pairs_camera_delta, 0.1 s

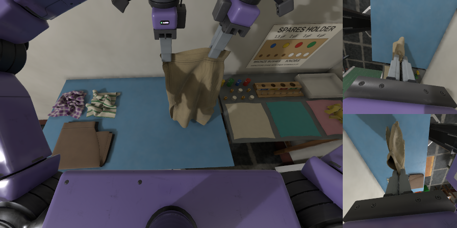R 122 -180 359, -21 47 86, 3 88 -47, 7. L -14 -172 364, 1 47 88, -4 -88 47, 9. Base. Head 0 62. Camera 1533, 0 -47 -88

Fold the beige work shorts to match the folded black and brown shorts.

R: position x=+0 y=-1 z=+0 rotation rx=-0.2 ry=+0.0 rz=+0.0 grip=-3 | L: position x=-1 y=+0 z=+1 rotation rx=-0.1 ry=-0.1 rz=+0.1 grip=-3 | base forward=+0 left=+0 turn_left=+0.0
